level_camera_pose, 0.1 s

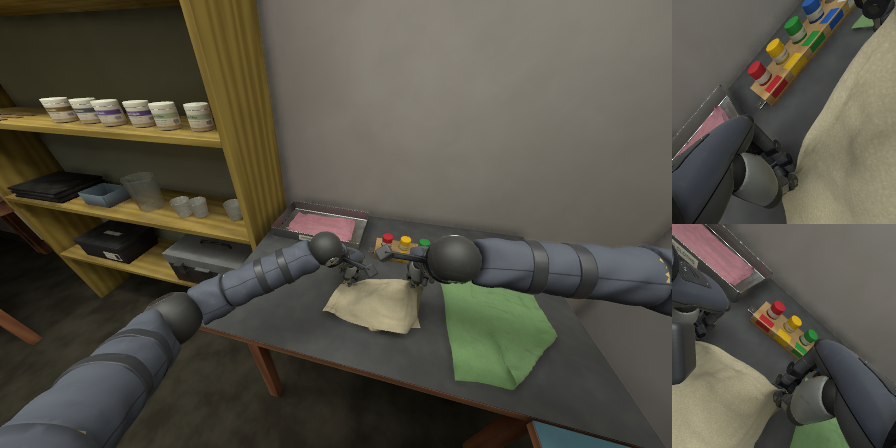R 186 431 359, 1 100 5, 20 -5 98, 0, tips 15 42 122, 22 51 126, 4 58 123, -13 48 122, -28 51 110. L 48 519 441, 0 100 0, -55 0 -83, 0, tips 14 -32 124, 21 -45 124, 5 -44 123, -12 -47 121, -28 -49 109. Base. Camera 534, 0 58 81, 100 0 0
R547608340501600505520495598000t500500500i500500500m500500500r500500500l500500500 L512630360500600500445500417000t500500500i500500500m500500500r500500500l500500500 B500500500

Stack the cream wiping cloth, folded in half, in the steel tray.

Rt504525487i496478490m500497499 L512630361t504467486i498514493m500505498
